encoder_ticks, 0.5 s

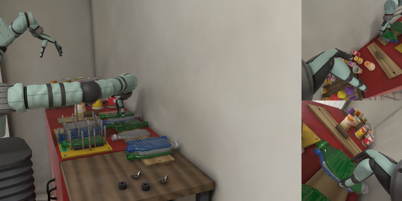R joints 93 34 -75 52 -81 72 110, 634 -43 56, 0 0 -100, 20 98 0, 47, tips 13 -2 105, 13 79 106, 5 37 61. L joints 116 93 -56 120 141 -118 98, 398 250 341, 0 0 -100, -100 0 0, 81, tips 13 10 103, 18 -89 104, 3 -90 105. Torso joints 222. Base. Camera -54 -1397 506, 52 82 -25, 84 -54 -2
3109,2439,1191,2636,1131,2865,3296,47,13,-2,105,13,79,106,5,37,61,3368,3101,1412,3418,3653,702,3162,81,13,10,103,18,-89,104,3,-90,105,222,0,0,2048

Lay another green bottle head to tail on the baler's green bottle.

3193,2475,1188,2651,1144,2993,3207,31,13,6,106,13,71,107,5,37,55,3368,3101,1412,3419,3653,702,3162,81,13,10,103,18,-89,104,3,-90,105,222,0,0,2048
